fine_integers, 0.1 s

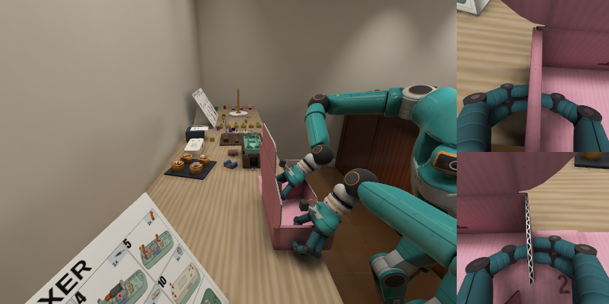R 599 -112 14, 73 4 -68, 5 -100 0, 0, tips 0 -10 129, 12 7 131, -12 7 129. L 571 119 17, 58 2 -81, 3 -100 0, 5, tips 0 11 128, 12 -11 130, -12 -12 129. Base. Camera 724 537 479, 4 -91 -40, -100 -3 -3
59863,-11247,1449,-28588,-647,-12452,0,0,-978,12920,1152,684,13060,-1151,731,12937,57091,11942,1666,-29826,-416,-9578,524,0,1088,12835,1152,-1139,12997,-1152,-1152,12936,0,0,0

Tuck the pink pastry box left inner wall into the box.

59980,-11242,1291,-28605,-630,-12432,574,0,-1323,12917,1151,1030,13054,-1152,1178,12935,57121,11874,821,-29609,-388,-10154,0,0,763,12622,1152,-722,12783,-1151,-748,12809,0,1,0
